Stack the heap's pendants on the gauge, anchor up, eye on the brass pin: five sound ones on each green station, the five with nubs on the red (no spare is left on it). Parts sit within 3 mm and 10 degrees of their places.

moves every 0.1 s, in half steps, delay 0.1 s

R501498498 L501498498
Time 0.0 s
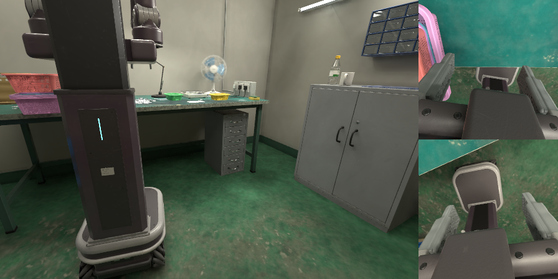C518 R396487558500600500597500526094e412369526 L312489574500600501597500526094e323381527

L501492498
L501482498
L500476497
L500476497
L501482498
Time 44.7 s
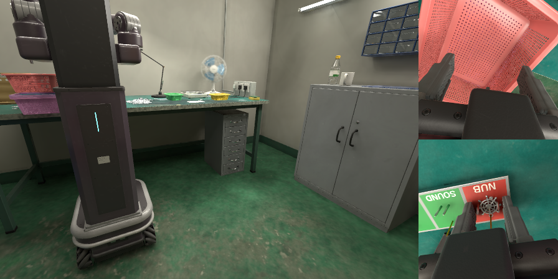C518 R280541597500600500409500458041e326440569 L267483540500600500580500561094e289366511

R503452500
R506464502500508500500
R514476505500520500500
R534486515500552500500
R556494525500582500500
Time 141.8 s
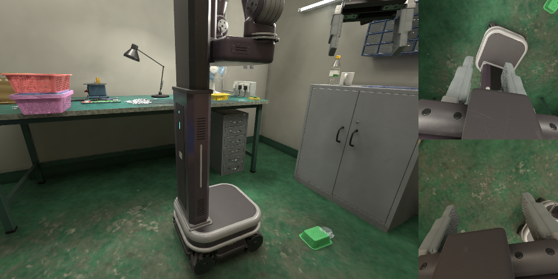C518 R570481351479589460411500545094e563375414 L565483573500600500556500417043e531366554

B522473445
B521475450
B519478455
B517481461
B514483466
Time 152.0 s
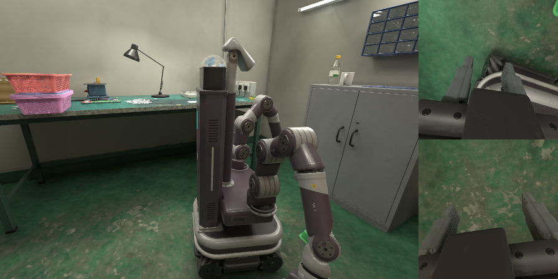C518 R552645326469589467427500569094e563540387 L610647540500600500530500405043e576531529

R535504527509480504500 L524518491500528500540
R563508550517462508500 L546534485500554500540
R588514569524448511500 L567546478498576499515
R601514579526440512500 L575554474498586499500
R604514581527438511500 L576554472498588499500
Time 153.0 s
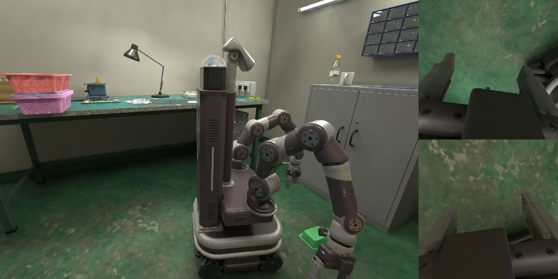C518 R593651358477594476405473487094e583537397 L640669529499600500422499437093e604553526

R596520588524434505500 L575552474498586499500
R592522594522434504500 L568548476498578496500
R585526600523434503500 L559540479498568496500
R576530605522434501500 L542528484498548499500
R571532609519434502500 L527516491500530497500
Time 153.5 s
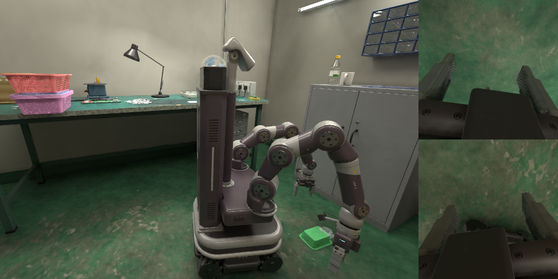C518 R618657383483597482433475430094e598540406 L659682523499600500400499507093e616570521

R564534611519434502500 L512506497500514497500
R556536615520432500500
R548538619518432499500
R542540620517432498500
R539542620517432498500
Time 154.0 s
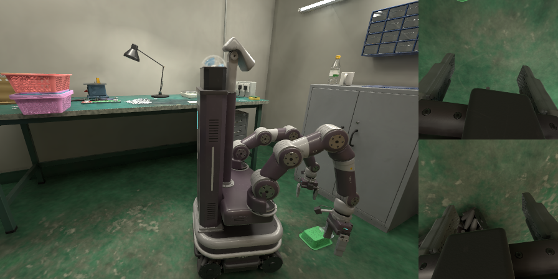C518 R634667413490599489488488401094e611547422 L662684521500600500402500521093e618574521

R535542622515432496500
R533544623514432495500
R531542619514434495500 L500498500
R528538609512440494500
R526532595509446494500
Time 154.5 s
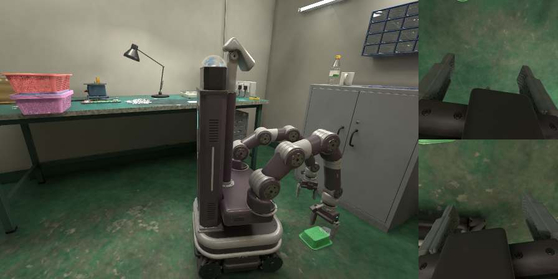C518 R643678445496600496549498413094e618558441 L662684521500600500402500521093e618574521

R519524567508462496500
R511514541505478496500
R506504519504490498500
R502500507501496498500
hold
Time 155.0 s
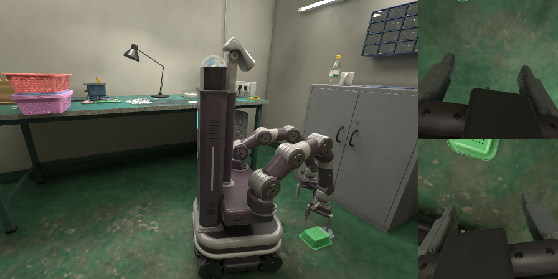C518 R647684461499600500573500431094e619564450 L663684521500600500402500521093e618574521

hold
hold
hold
L501498498
R500498497 L503498500
hold
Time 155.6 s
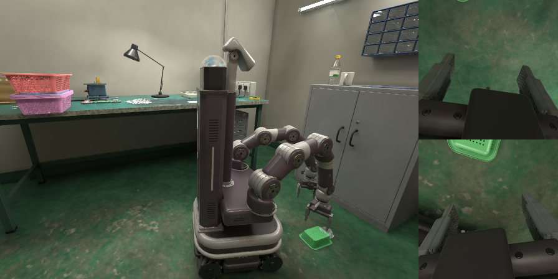C518 R647684461500600500573500432094e619564450 L663684521500600500402500520093e618574521

hold
hold
R508510509500504500500 L497492498496488499500
R520524520500512500500 L492484497490470500500
R537546541500524500500 L485470494483442502500
R551566556501532498500 L480458490476418505500
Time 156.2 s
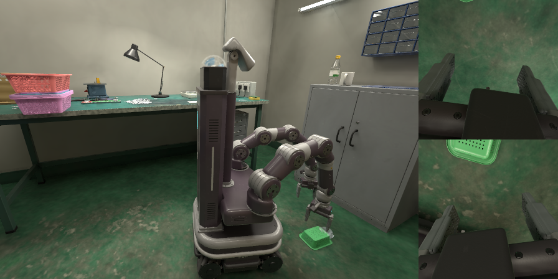C518 R649687463500600500570500429094e621567452 L662683521500600497401501510093e617572522

R558576562501536498500 L480452490470408510500
R557578561501538498500 L478452489469406514500
R549576552501534498500 L478452489469408521500
R538570539501528498500 L478450489468410526500
R525552527502520497500 L480450487467410530500
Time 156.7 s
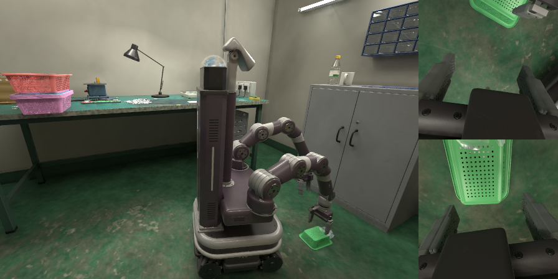C518 R663707478499600500544500410094e626594460 L657671518503596472425484436093e611562529

R515532516502514497500 L480450487466414535500
R508514509 L480454490469424534500
L483460492473436532500
L489472494481456525500
L494482495488474516500
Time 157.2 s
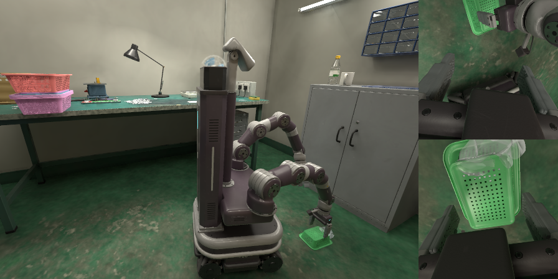C518 R667715483500600500534501406094e626606461 L652659516506586449496449414093e606556535

L495490496494488508500
L498496499
hold
hold
hold
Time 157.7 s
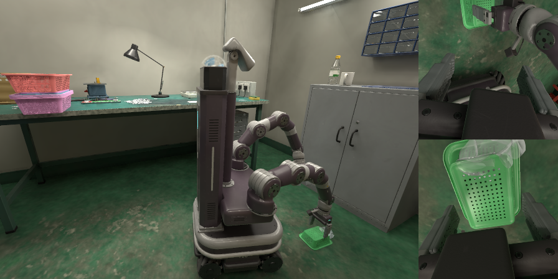C518 R667715483500600501534501406094e626606461 L651657515506583445510444418093e605555536

R499502502
R499504502498500499500
R498504503
R499504504
R499508502
R500508500
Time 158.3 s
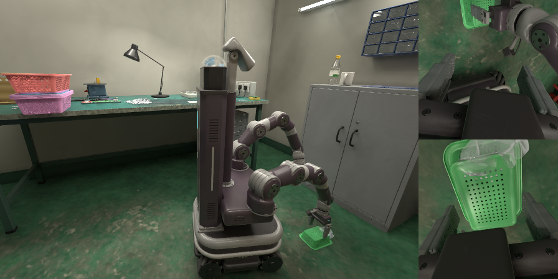C518 R667716483500600500534500406094e626607462 L651657515506583445510444418093e605555536

R500508500
R500510500
R500510500
R500508500
R500508500
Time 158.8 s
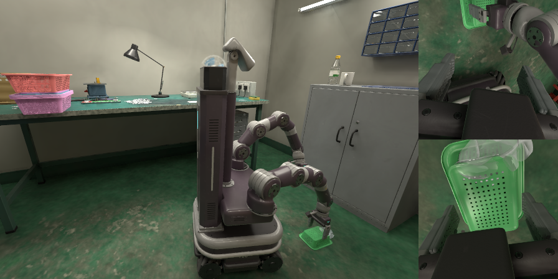C518 R667719483500600500534500406094e625611462 L651657515506583445510444417093e605555536

R500508500
R498510499
R498510499
R500508500
R500508500
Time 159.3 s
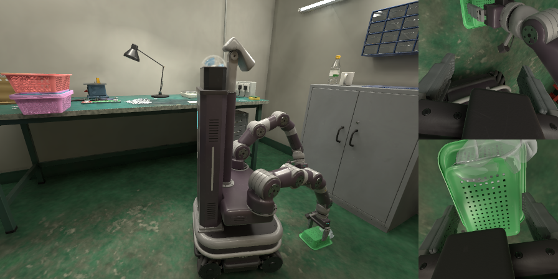C518 R667722483500600500534500406094e625614461 L651657515506583445510444417093e605555536

R500510500
R500508500
hold
R500500500
hold
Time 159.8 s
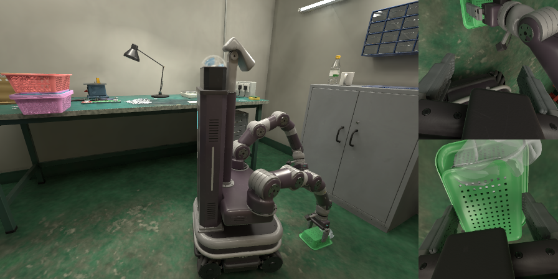C518 R667724483500600500534500406094e625617461 L651657515506583445510444417093e605555536

hold
R500498500500500500495
hold
R500498500500500500495
hold
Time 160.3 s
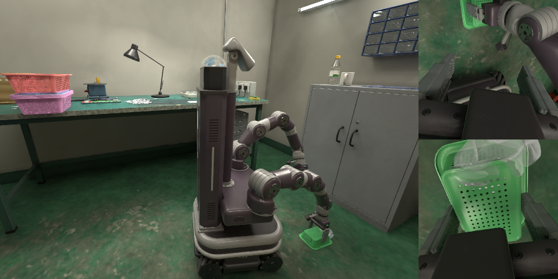C518 R667725483500600500534500406091e625617461 L651657515506583445510444417093e605555536

hold
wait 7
R498492499 L498498499500500500476
R498486499 L500498497
R500476500 L500498493
R500468500 L500498490
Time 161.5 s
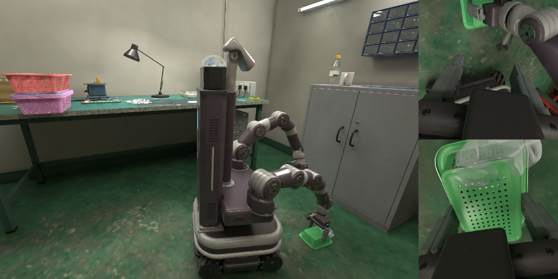C518 R667723483500600500534500406091e625615461 L651657515506583445510444418069e605555536

R500462500504494501500 L500498490
R499462502509486502500 L500498490
R496462502517472500500 L500498490
R494462505526460499500 L500498490
R490462503530454497500 L500498490
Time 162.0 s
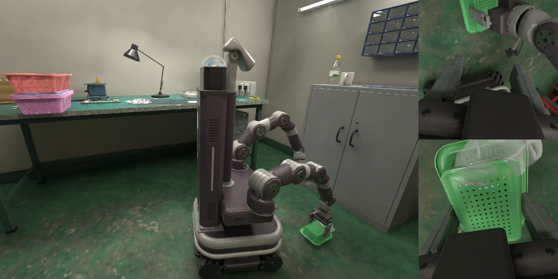C518 R667713484500600509548508413091e627604460 L651657512506583445510444418069e606555535

R489462502531452496500 L500498490
R486462502530452493500 L500498490
R483464502532452491500 L500498490
R483466500532454487500 L500498490
R483466500532454484500e504480465 L500498490e501502496
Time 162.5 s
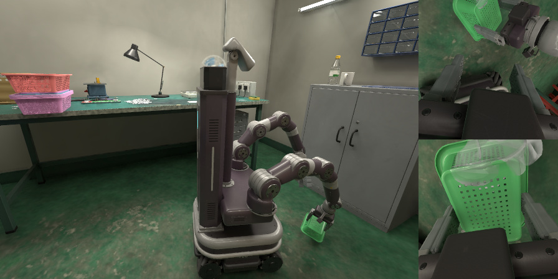C518 R663704484496593536581524447091e628594451 L652657509506583445510444418069e606555533

R481464498532456481500 L500498490
R478464499533456480500 L502498491
R478466499533458477500 L502498491
R481466498533460477500 L500498490
R482468497530464477500 L500498490
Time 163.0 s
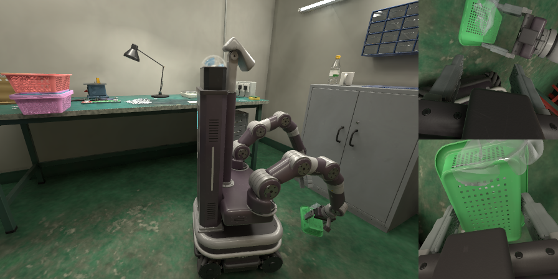C518 R658695484493580559598516490091e627589442 L652657507506583445510444418069e606555531

R484472498527470478500 L500498493
R488480499519480485500 L499498494
R494486498510488490500 L501498496
R498492499506496495500
hold
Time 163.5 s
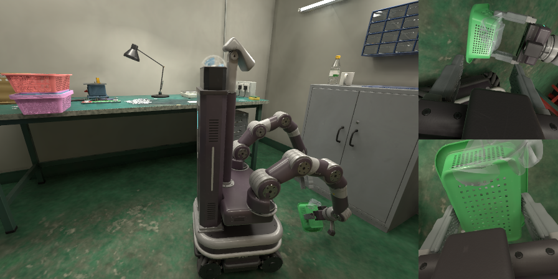C518 R655689483491570571599500512091e626589436 L652657505506583445510444418069e606555530

R497500500500500500500
hold
hold
hold
hold
hold
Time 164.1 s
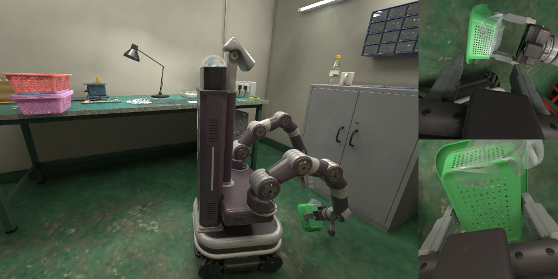C518 R655689483491569571599500512091e626589436 L652657505506583445510444418069e606555530

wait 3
L500504497498500499484
L502512491
L506524482
L508534476
L509540472
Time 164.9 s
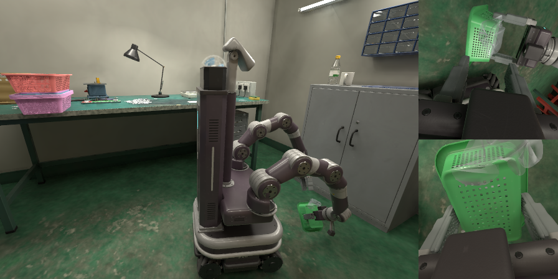C518 R655689483491569571599500512091e626589436 L653660503507583444510444418053e608557530

R500498500 L509540472
L507536475
L506530479
L504522485
L502512491
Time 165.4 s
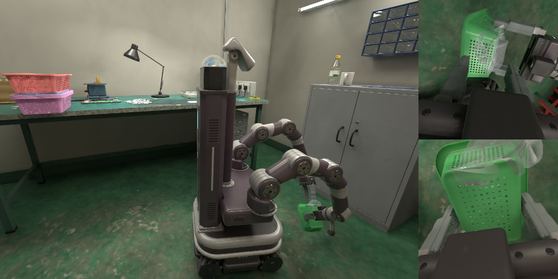C518 R655689483491569571599500512091e626589436 L655670496506583444510444418053e613566526

hold
L498500499
hold
hold
hold
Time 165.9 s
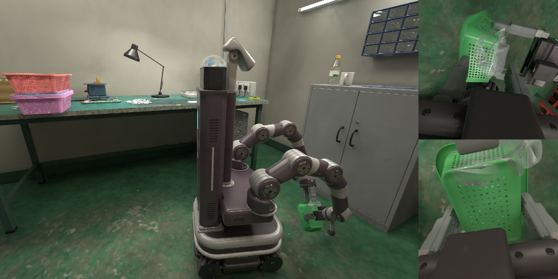C518 R655689483491569571599500512091e626589436 L656672495507583444510444418053e613567525

hold
L501500498502500501500
L501504496
L499506494
L499506494
L501506496
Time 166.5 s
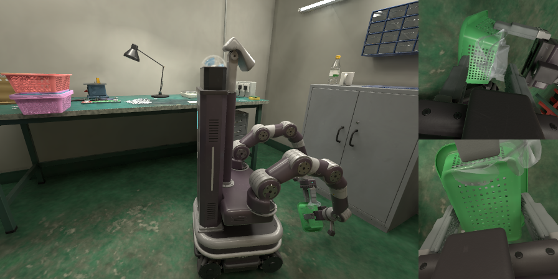C518 R655689483491569571599500512091e626589436 L656674494506583445510444418053e614568524

L501506496
hold
hold
hold
hold
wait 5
